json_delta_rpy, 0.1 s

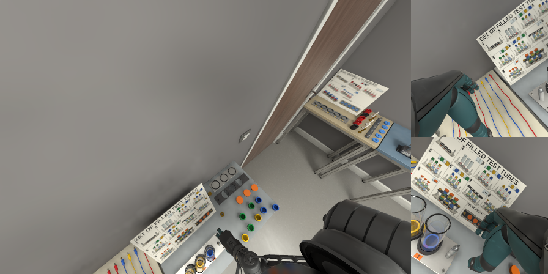R 117 -91 156, 0 0 -100, 100 7 0, 49, tips 15 15 125, 24 79 126, 6 79 125, -10 40 66. L 82 367 243, 0 0 -100, -100 2 0, 96, tips 15 12 123, 21 -106 124, 4 -106 125, -13 -107 122. Base. Camera 217 -43 1057, 45 -34 -83, -60 -80 0

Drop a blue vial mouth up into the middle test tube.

{"right": {"position": {"x": 0.8, "y": -22.1, "z": -6.3}, "rotation": {"roll": 0.1, "pitch": 0.1, "yaw": -3.2}}}
